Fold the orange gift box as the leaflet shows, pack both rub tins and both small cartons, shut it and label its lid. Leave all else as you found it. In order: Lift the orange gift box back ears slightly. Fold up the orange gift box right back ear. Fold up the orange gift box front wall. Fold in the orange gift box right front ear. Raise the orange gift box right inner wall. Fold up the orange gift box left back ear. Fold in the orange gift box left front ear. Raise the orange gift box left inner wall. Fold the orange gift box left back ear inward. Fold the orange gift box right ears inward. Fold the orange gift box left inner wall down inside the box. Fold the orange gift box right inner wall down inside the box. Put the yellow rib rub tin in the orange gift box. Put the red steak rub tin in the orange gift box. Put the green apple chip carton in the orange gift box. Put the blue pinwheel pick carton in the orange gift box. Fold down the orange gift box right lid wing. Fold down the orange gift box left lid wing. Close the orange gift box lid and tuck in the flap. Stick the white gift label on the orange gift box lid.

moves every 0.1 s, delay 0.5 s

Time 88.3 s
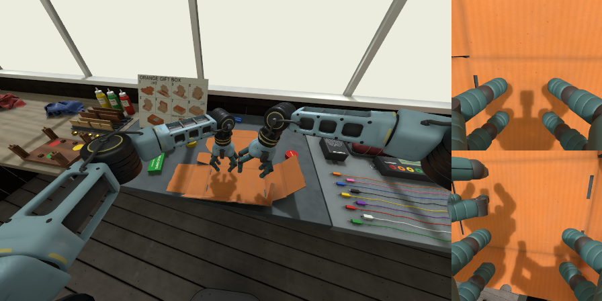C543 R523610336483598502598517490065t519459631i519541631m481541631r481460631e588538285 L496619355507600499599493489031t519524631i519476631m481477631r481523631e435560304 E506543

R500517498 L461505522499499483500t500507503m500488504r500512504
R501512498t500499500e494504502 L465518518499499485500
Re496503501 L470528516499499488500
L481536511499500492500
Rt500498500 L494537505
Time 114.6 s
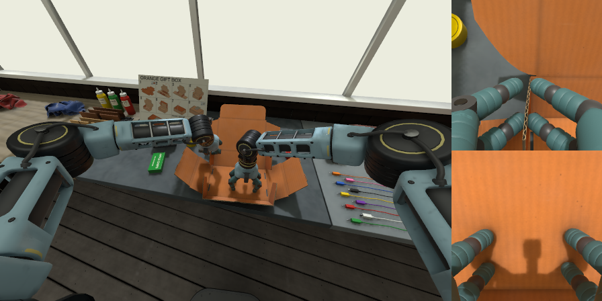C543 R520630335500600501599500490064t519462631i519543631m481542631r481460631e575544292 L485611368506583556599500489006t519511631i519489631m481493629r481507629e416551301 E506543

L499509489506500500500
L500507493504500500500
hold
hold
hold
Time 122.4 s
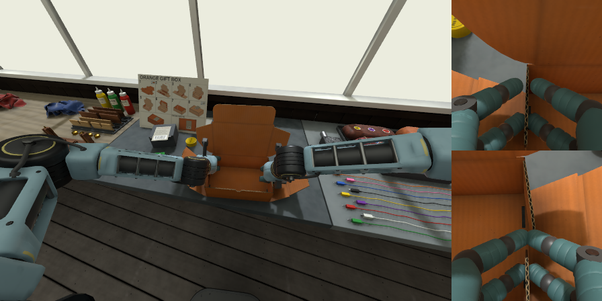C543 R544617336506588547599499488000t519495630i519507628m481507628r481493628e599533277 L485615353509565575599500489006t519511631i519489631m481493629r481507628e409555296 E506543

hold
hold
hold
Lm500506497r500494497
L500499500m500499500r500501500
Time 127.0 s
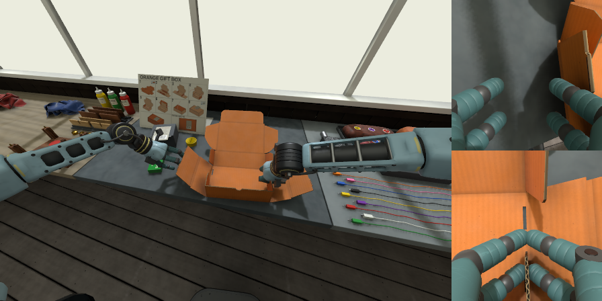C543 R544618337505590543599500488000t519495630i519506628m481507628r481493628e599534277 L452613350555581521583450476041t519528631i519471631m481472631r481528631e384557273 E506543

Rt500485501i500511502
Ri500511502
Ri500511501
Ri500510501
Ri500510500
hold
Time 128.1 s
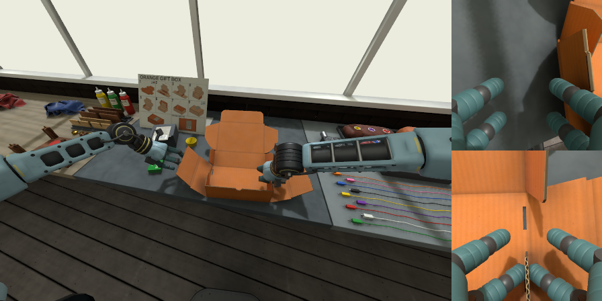C543 R544618337505590543599500488035t519477631i519529631m481507628r481493628e599534277 L452613350555581521583450476041t519528631i519471631m481472631r481528631e384557273 E506543

R501502501488500501500 L486465501502497512500t500498499i500505499m500504499r500496499e500485498
R501502501488500501500 L492461504503495514500t500490496i500517494m500516495r500484494e503484504
R500501500488500502500 L504462508504495515500t500498499i500504499m500503499r500497499
R500501500488500502500 L524466515505494516500t500490497i500514495m500513495r500487495
R501501501489500502500 L540471520506494517500t500502503i500496503m500497503r500504503
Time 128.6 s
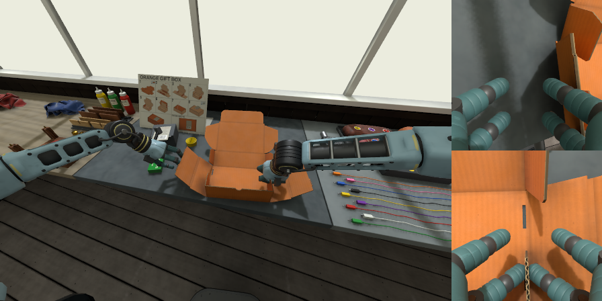C543 R544618337505592539599499488037t519477631i519531631m481507628r481493628e599534277 L451611350553582521585452476026t519520631i519478631m481478631r481521631e384556272 E506543

R501501501492500501500 L551478523507494517500t500498500i500505499m500505499r500496499
L555486523507494516500t500505502i500493503m500494503r500507503
L557500520507494513500t500503501r500505502
L556514518508494512500
L554524516508495510500
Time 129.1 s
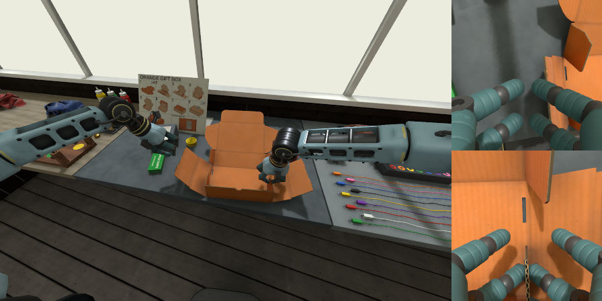C543 R544619337503597522599499488037t519477631i519531631m481507628r481493628e597536280 L451597354534590528594471480002t519510628i519492628m481491628r481508627e386550275 E506543

L550530516507496509500
L537531516505498506500e544506522
L523530516503499503500
L511528515
L505525513
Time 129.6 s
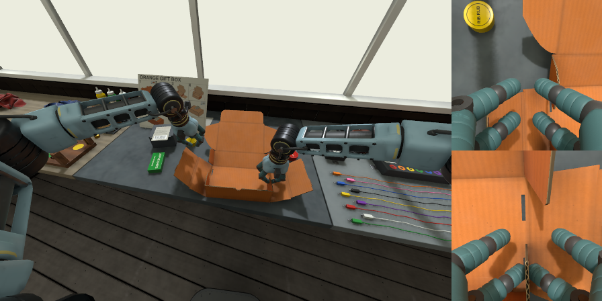C543 R544619337503598517599499488037t519477631i519531631m481507628r481493628e595537280 L474596364510591540599494488013t519515631i519486631m481486631r481514631e408543295 E506543

L503521510
L502515507
L502509503
L501504502
L500502500
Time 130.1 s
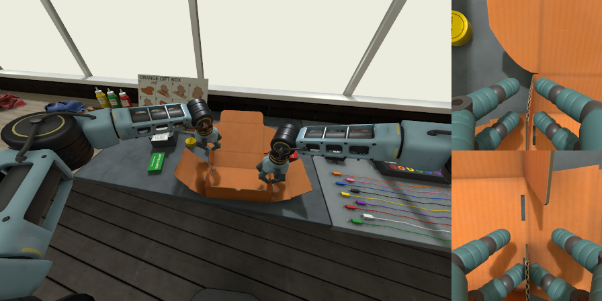C543 R544620337503598517599499488037t519477631i519531631m481507628r481493628e595537280 L484608371504590543599500490013t519515631i519486631m481485631r481514631e421547301 E506543

hold
hold
hold
hold
hold
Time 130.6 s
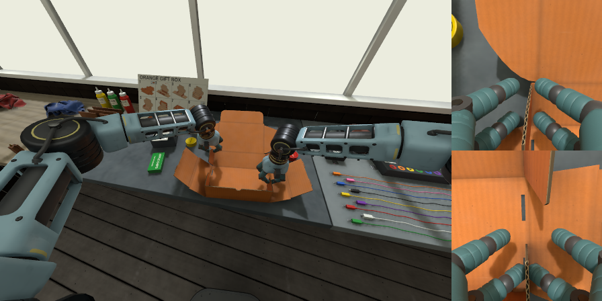C543 R544620337503598517599499488037t519477631i519531631m481507628r481493628e595537280 L485612373505590544599500490013t519515631i519486631m481485631r481514631e423549302 E506543

L499499499
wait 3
Lt500496500i500503500m500508499r500492499
Lm500514494r500486494
Li500503500m500513494r500487494
Lm500513494r500487494
Lm500513493r500487493
hold
hold
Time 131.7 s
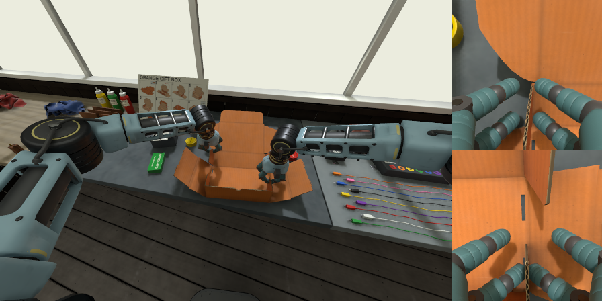C543 R544620337503598517599499488037t519477631i519531631m481507628r481493628e595537280 L485612373505590544599500490012t519514631i519486631m481487631r481513631e423549302 E506543

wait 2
L499498495502499500500
L498497490505499500500
L498496483508499500500
L498496477511500499500
L499497474513500499500
L499500471514500499500
L499503471514500499500
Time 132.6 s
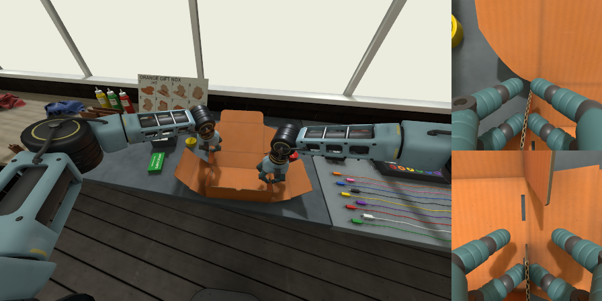C543 R544620337503598517599499488037t519477631i519531631m481507628r481493628e595537280 L485612372504589545600500490006t519511631i519489631m481493628r481507628e422549301 E506543

L500506471514500498500
L499509473513500498500
L499512477511500499500
L499514482510500499500
L499513486508500500500
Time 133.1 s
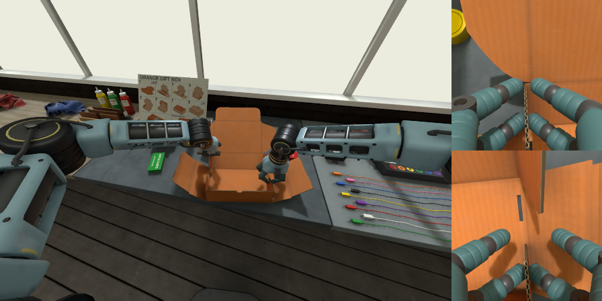C543 R544620337503598517599499488037t519477631i519531631m481507628r481493628e595537280 L484611365505582557600501491006t519511631i519489631m481493628r481507628e415548299 E506543

L499512490506500500500
L499510493504500500500
hold
L500505499
hold
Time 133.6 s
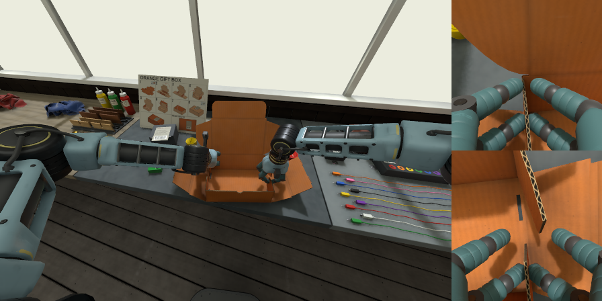C543 R544620338503598517599499488037t519477631i519531631m481507628r481493628e595537281 L484613355507569572600500491006t519511631i519489631m481494627r481507628e410551297 E506543

hold
L499504501
hold
L499505500501500500500
L499506498502500500500e502501501
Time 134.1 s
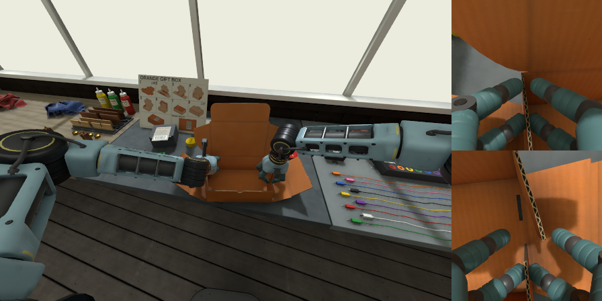C543 R544620338503598517599499488037t519477631i519531631m481507628r481493628e595537281 L484615353507565576600500490006t519511631i519489631m481494627r481507628e410553297 E506543

L499508497504500500500
L499509496505500501500
L499509496505500501500
L499509496505500501500
L499508497504500500500
L499507498
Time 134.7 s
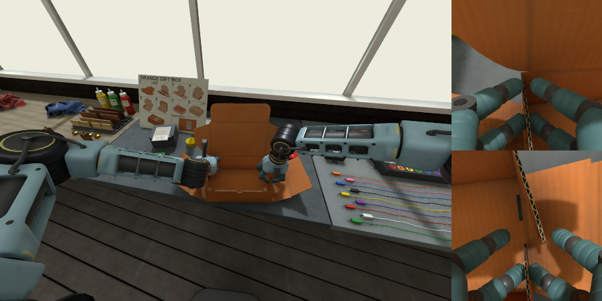C543 R544620338503598517599499488037t519477631i519531631m481507628r481493628e595537281 L484615352508564576600500490006t519511631i519489631m481494627r481507628e410553297 E506543

hold
hold
hold
Rt500513500i500492501
Rt500518497i500486497
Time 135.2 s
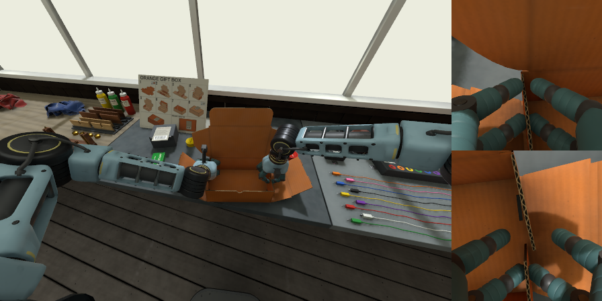C543 R544620338503598517599499488037t519477631i519531631m481507628r481493628e595537281 L484617350508559581600500490006t519511631i519489631m481494627r481507628e410555298 E506543

Rt500518495i500486497
Rt500517494i500486496
Rt500517492i500486495
Rt500518491i500487495
Rt500519488i500487494
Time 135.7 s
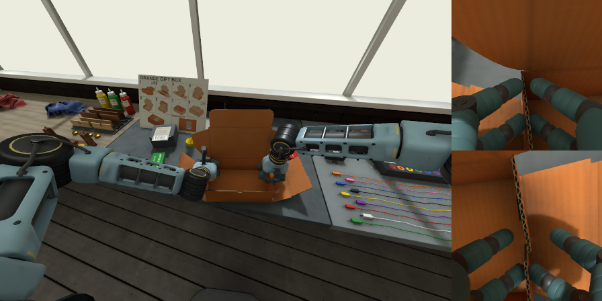C543 R544620338503598517599499488020t519488631i519524631m481507628r481493628e595537281 L484617350508558581600500490006t519511631i519489631m481494627r481507628e410555297 E506543

Rt500520486
hold
Rt500506496
Rt500509494
Rt500513491
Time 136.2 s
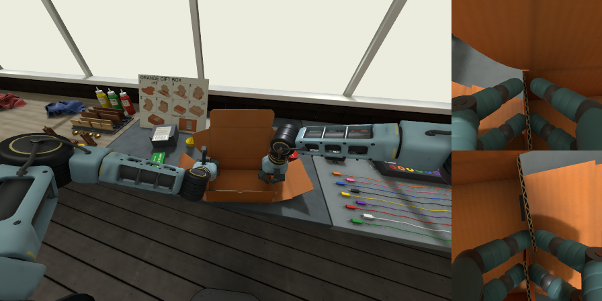C543 R544620337503598517599499489000t519499627i519513628m481507628r481493628e596537281 L484617350508558581600500490006t519511631i519489631m481494627r481507628e410555297 E506543

Rt500518487
Rt500520485
Rt500520484 Lm500506497r500493497
L500503500m500499500r500499500
L500501500t500502500i500498500m500498500r500502500
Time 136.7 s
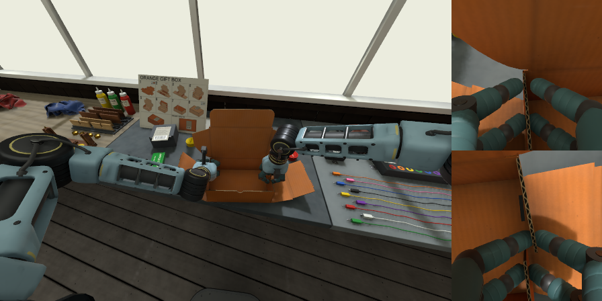C543 R544620337503598517599499489000t518500627i519513628m481507628r481493628e595537281 L484617350508558581600500490006t519511631i519489631m481494627r481507628e410555297 E506543

L500499500t500505500i500495500m500497500r500504500
L500488497t500512500i500489500m500489501r500512501
L499470493499500501500t500516500i500484500m500482503r500520502
L496459490496500501500t500512500r500515502
L491459490491499500500m500489502
L485466490485498500500
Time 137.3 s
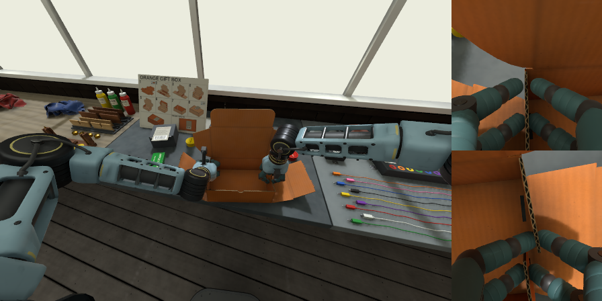C543 R544620337503599517599499489000t518503625i519516628m481508628r481493628e595537281 L484617349508558581600500490008t519512631i519488631m481491628r481509629e410555297 E506543

L481473491480498500500r500502501
L478478491477498500500
L477480491476498499500r500501500e483483484
L476481491475498499500
L476481491475498499500
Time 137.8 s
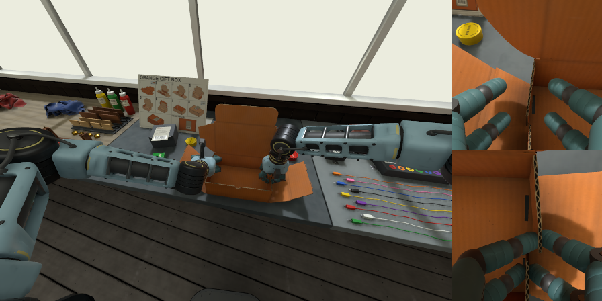C543 R544620337503598517599499488000t519504624i519517628m481507628r481493628e595537281 L482606347507563578600500491040t519528631i519472631m481474630r481527631e405548294 E506543

L471484493477499498500
L462488495480501495500
L451493498484503491500
L442498501488504487500
L442506503492505484500
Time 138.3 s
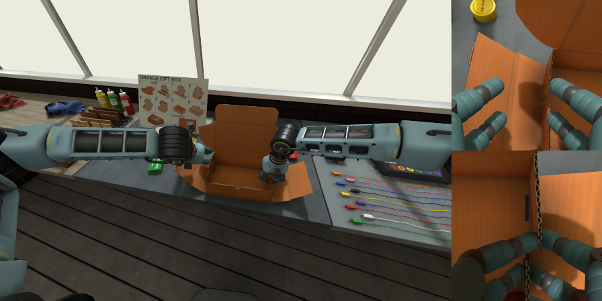C543 R544620337503598517599499488000t519505623i519518628m481507628r481493628e595537281 L474598343506582557600498493041t519528631i519471631m481472631r481528631e399543288 E506543

L449517503496505483500
L462526502498505483500
L477531501499505483500
L490533501500505485500
L502533500500504486500
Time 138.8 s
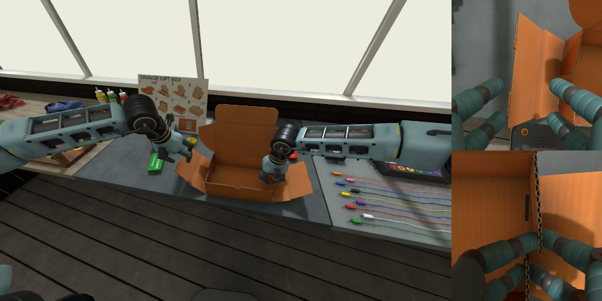C543 R544620337503598517599499488000t519505623i519518628m481507628r481493628e595537281 L456594341516593532599485493041t519528631i519471631m481472631r481528631e386546274 E506543

L511530499500504488500
L519525499500503489500
L526514499500503491500
L531499499500502493500
Re499501501 L535486499500502494500e508495515
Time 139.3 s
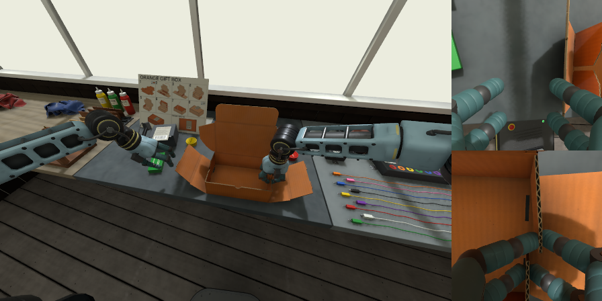C543 R544620337503598517599499488000t519505623i519518628m481507628r481493628e596537281 L444605343541587526591462486041t519528631i519471631m481472631r481528631e380553264 E506543

L539480498500502494500
L542480499500502494500
L544484498500502493500
L543490499500502492500
L541497499500503490500
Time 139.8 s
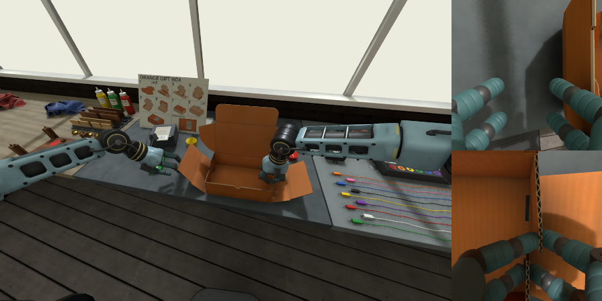C543 R544620337503598517599499488000t519505623i519518628m481507628r481493628e596537281 L453612343553581524585450483041t519528631i519471631m481472631r481528631e381555267 E506543

L537503499500503490500
L532508499500503491500r500501501
L528512498
L523514498501500499500r500502501
L520513498501498505500r500504501e513495517
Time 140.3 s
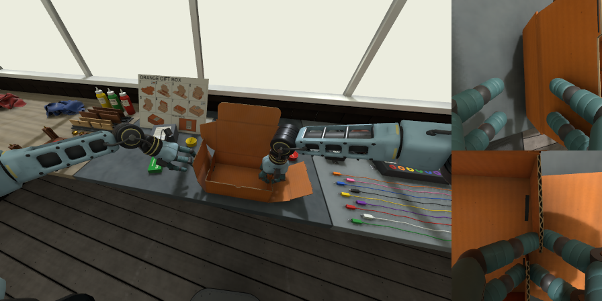C543 R544620337503598517599499488000t519505623i519518628m481507628r481493628e595537281 L468606343560577522580443481041t519528631i519471631m481472631r481528631e385553273 E506543

L518512497501496512500e517486519
L514509498501495514500r500504501
Lr500504501
L503503499500498506500r500504501
L500501499
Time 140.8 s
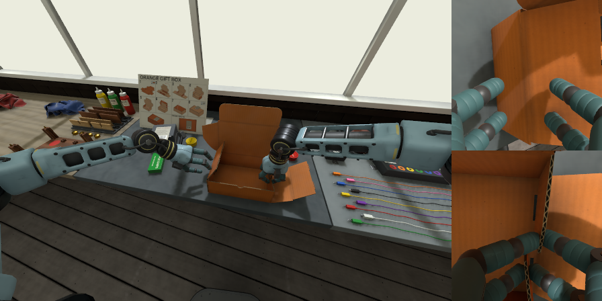C543 R544620337503598517599499488000t519505623i519518629m481508628r481493628e596537281 L481609342569570520573435478041t519528631i519471631m481472631r481526631e389556279 E506543

Lr500501500
hold
Lr500499500
hold
L501501501501501502500t500495500i500505500m500504500r500495500
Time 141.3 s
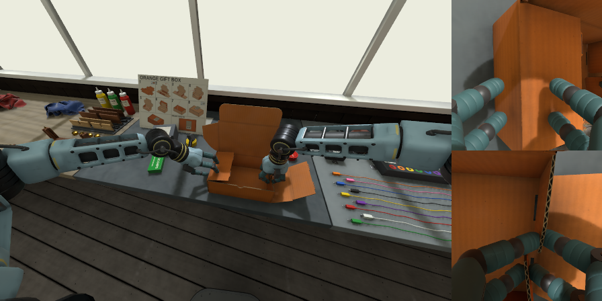C543 R544620337503598517599499488000t519505623i519519629m481508628r481493628e595537281 L486612342558578523581445481041t519528631i519471631m481472631r481530631e393552285 E506543

L505504507502504505500
L509507514502508508500t500495500i500505500m500504500r500495500
L512510519502510511500t500495500i500505500m500504500r500494499
L513512520503509513500t500495500i500505500m500504500r500499499
L509515514503504516500t500495500i500505500m500504501
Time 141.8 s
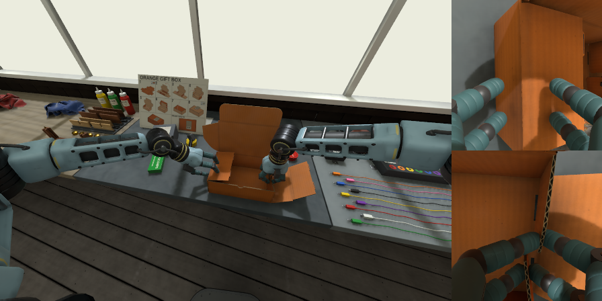C543 R544620337503598517599499488000t519505623i519519629m481508628r481493628e595537281 L486612342558578523582445481041t519528631i519471631m481472631r481531631e394551285 E506543

L505518508504498520500t500495500i500505500m500499500
L503519503505494523500t500495500i500499500m500499500r500500501
L502518501506492524500t500495498i500509497m500510497r500491499
L502515501506492524500
L501511501505492522500t500495498i500510497r500492498e538486514
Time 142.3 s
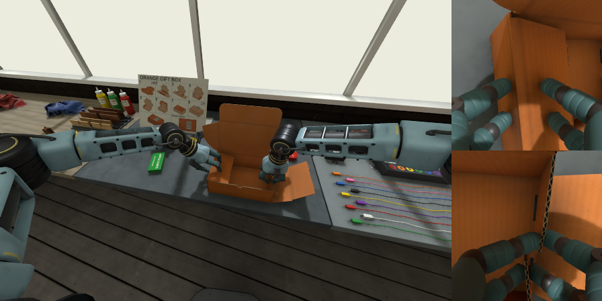C543 R544620337503598517599499488000t519505623i519519629m481507628r481493628e595537281 L489616348550585519585456471025t519520631i519479631m481478631r481529631e401551291 E506543

Lt500495498i500509497m500507498r500495498
L500503500t500494498i500508498m500507498r500496499
L498501499t500494498i500509498m500508498r500495499
Lt500493498i500510497m500509497r500495499
L497501500t500492498i500511496m500510497r500494499
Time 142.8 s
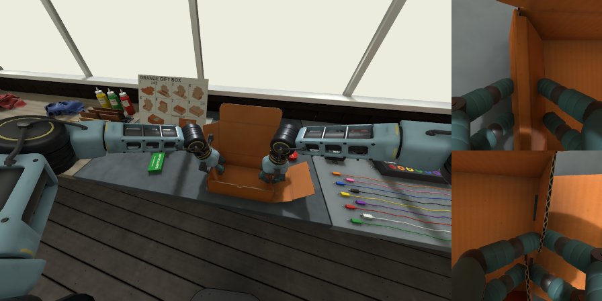C543 R544620337503598517599499488000t519505623i519519629m481507628r481493628e595537281 L490622350517594528597489477016t519516630i519483630m481483630r481522630e417545300 E506543

L497501500t500491497i500512495m500511496r500493498
L496501500t500490497i500513495m500512496r500491497
Lt500489496i500514494m500513495r500490496
hold
Lt500488495i500516493m500515494r500488495
L498501499
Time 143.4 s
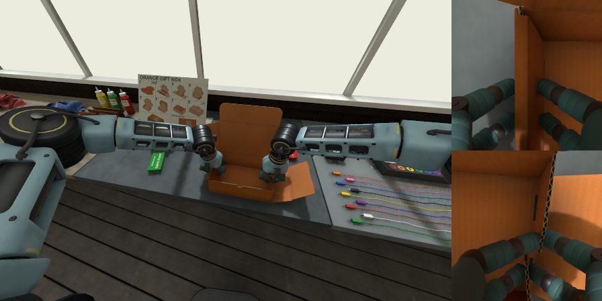C543 R544619337503598517599499488000t519505623i519519629m481507628r481493628e595537281 L489622350511595530598496479015t519515630i519484630m481484630r481520629e420543300 E506543

Lt500487495i500518492m500517493r500486495
Lt500486494i500519491m500518492r500485494
Li500520491m500519491r500484494
Lt500485494i500521490m500520491r500483493
Lt499484493i500523489m500521490r500482492
L497501499498501496500m500522489r500481492
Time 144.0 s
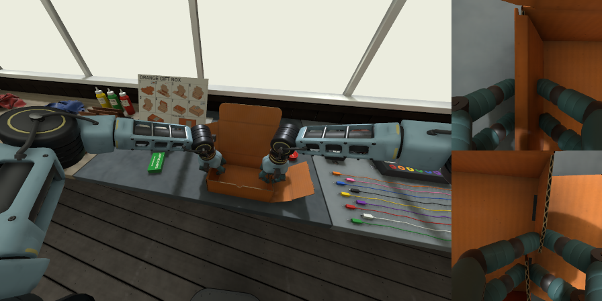C543 R544619337503598517599499488000t519506623i519519629m481507628r481493628e595537281 L489622350511595530598496479013t519515629i519485629m481485629r481519629e419543300 E506543

L495501499497503489500t500483492i500524488m500523488r500479491
L493501499496505484500t500482492i500525487m500524488r500478490
L493501500496506481500t500481491i500526486m500525487r500477489
L494501500496506480500t500480490i500526486r500476488
L495501500496506481500t500479490m500524487r500476487
L496500500496505482500
L497499500496505483500
L497499500497505484500
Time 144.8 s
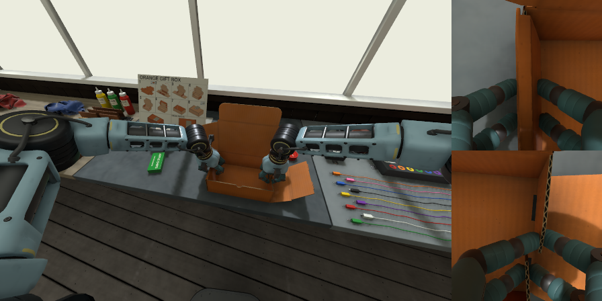C543 R544619337503598517599499488000t519506623i519519629m481507628r481493628e595537281 L488623350522594527596484475012t519515629i519487629m481487629r481518629e412546298 E506543

L497500500497505484500i500520490m500519490r500480489
L498500499498503487500
L499500499498502491500t500480489i500519491m500518491r500479488
hold
L500498499t500480489i500518491m500517491r500478487
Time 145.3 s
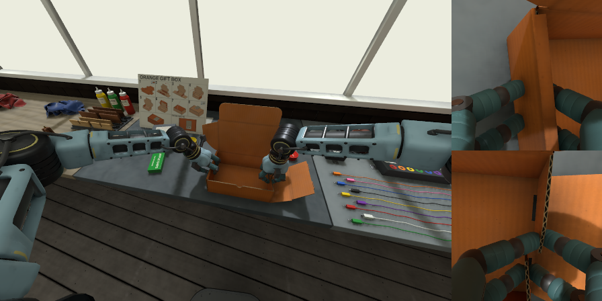C543 R544619337503598517599499488000t519506623i519519629m481507628r481493628e595537280 L487623350545587520588462470004t519512629i519492627m481492627r481513627e405552294 E506543

hold
hold
hold
hold
L501498497i500518492m500517492r500477486
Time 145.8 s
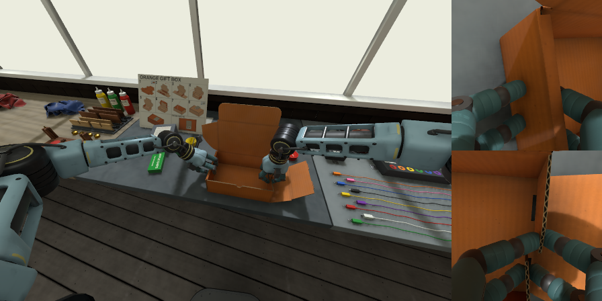C543 R544619337503598517599499488000t519506623i519519629m481507628r481493628e595537281 L487623351557581515580449467005t519513629i519492626m481492626r481514628e402557291 E506543

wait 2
L501498498
hold
Li500517493m500516493
hold
Lt500486493i500511495m500511495r500484491
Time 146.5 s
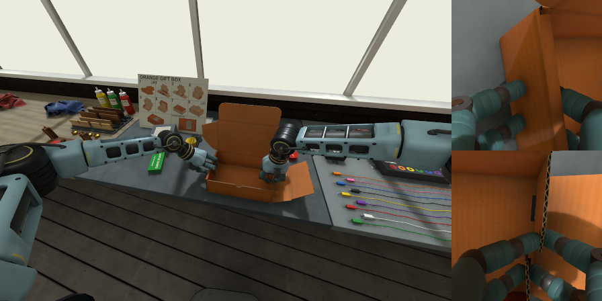C543 R544619337503598517599499488000t519506623i519519629m481507628r481493628e595537280 L487623350557581515580450468005t519513629i519492626m481492626r481514628e401557291 E506543

Lt500497499i500503499m500503499r500496498
L501498498500500499500t500501500i500499500m500499500r500501500
L502498497501498505500
L504498497502496512500
L505498498504494517500e518476512
L506498498504493520500
L505498498505493521500
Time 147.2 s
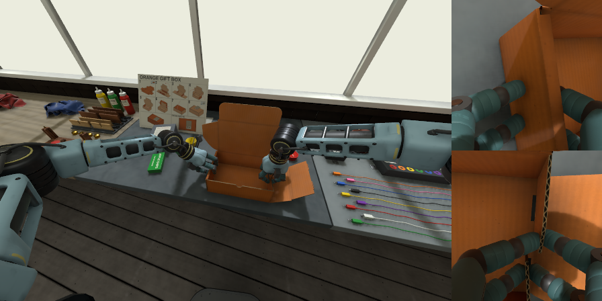C543 R544619337503598517599499488000t519506623i519519629m481507628r481493628e595537280 L487623350557581515580449468007t519514630i519491626m481491626r481515628e402557291 E506543

L505498498505493522500r500499500
L505498498505493522500i500502499m500502499r500497500
L504497498506493520500m500503499
L502493497511494513500i500503499
L501489496516496505500
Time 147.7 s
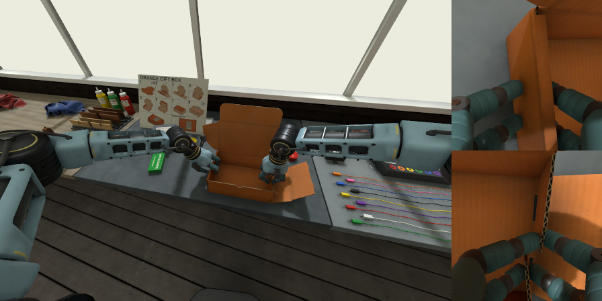C543 R544620337503598517599499488000t519506623i519519629m481507628r481493628e595537281 L488623350540589521590466472009t519515630i519490627m481489627r481515628e406551294 E506543

L499487495520498499500m500504499
L499486495521499496500i500503499e489492493
L499488495520500496500i500503499
L499489495519500495500m500504498r500499499
L499490495518500495500
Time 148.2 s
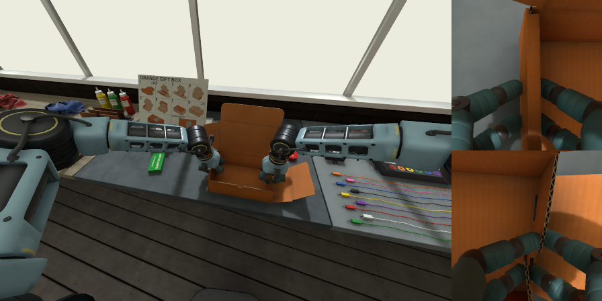C543 R544620337503598517599499488000t519506623i519519629m481508628r481493628e595537281 L488622350514593533597493478009t519514629i519489627m481489627r481513628e416544299 E506543

L499490495518500495500r500498499
L499490495518500496500m500504498
L499492496516500496500t500498499
L500494497512500497500t500497499i500499500
Lr500498499
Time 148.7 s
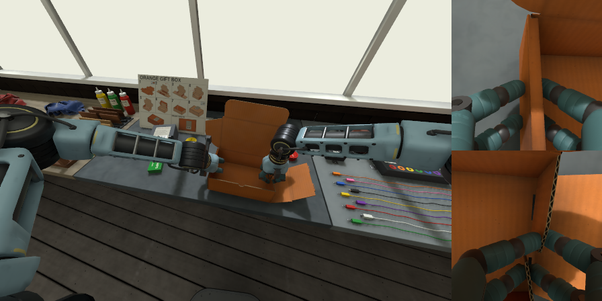C543 R544620337503599517599499488000t519506622i519519629m481508628r481494627e595537281 L488616349519578559597494478008t519515630i519492626m481490627r481514628e411541296 E506543

Lm500505498
Lt500496498r500498499
Lm500506498
Lt500499501i500501502m500506501r500495501
Lt499488500m500512494r500487494
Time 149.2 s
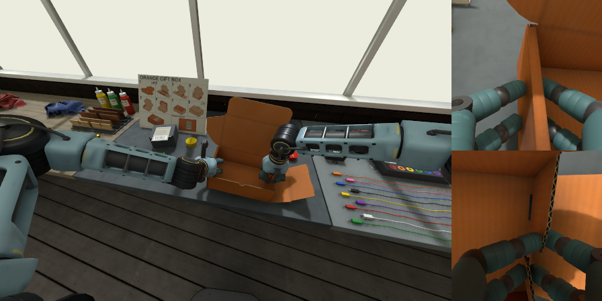C543 R544620337503599517599499488000t519507622i519519629m481508628r481494627e595537281 L488613348522565573597494476008t519516630i519492626m481489627r481513628e408544295 E506543

Li500501502m500513493
Li500499503r500490494
Lt500492498i500501502m500515492
Lm500516491r500493496
Li500502501
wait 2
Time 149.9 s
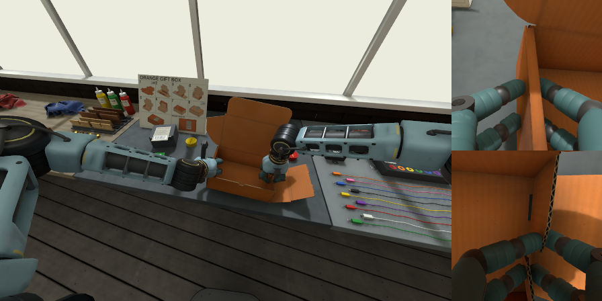C543 R544620337503599517599499488000t519507622i519519629m481508628r481494627e595537281 L488613348522564574597494476006t518512632i519490629m481488628r481509627e408545295 E506543

hold
hold
hold
L499500500
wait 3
L500503499499499501500
L500506499499498502500
L500509499
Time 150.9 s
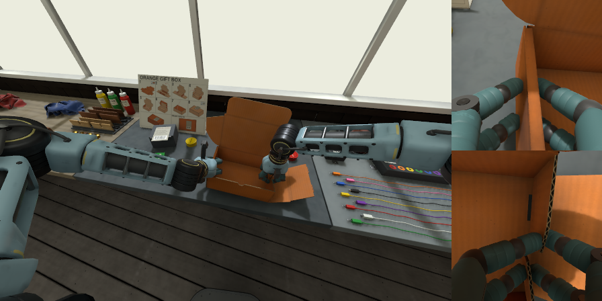C543 R544620337503598517599499488000t519507622i519519629m481508628r481494627e595537281 L488613348522563574597494476006t518512632i519490632m481487628r481509627e408545295 E506543

L501509499
L501508499
L501507499e506501503
L501506499e503500502
L501505499
hold
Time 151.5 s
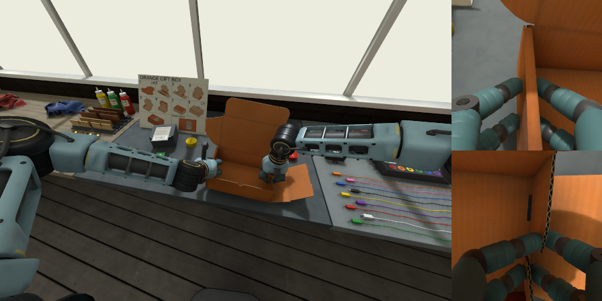C543 R544620337503598517599499488000t519507622i519519629m481508628r481494627e595537281 L488615348520564574597496477006t518511632i519489632m481488628r481509627e409546296 E506543

Li500501498
hold
hold
L501502500500500501500i500503497
L501503500i500505497
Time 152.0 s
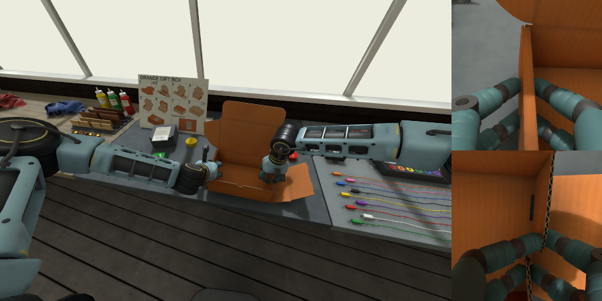C543 R544620337503598517599499488000t519507622i519520629m481508628r481494627e595537281 L488618348520564574597496477006t519510632i519488632m481488627r481509626e410547296 E506543

Li500506497
L501502499
hold
hold
hold
Rt500498502i500485495m500490496r500509496
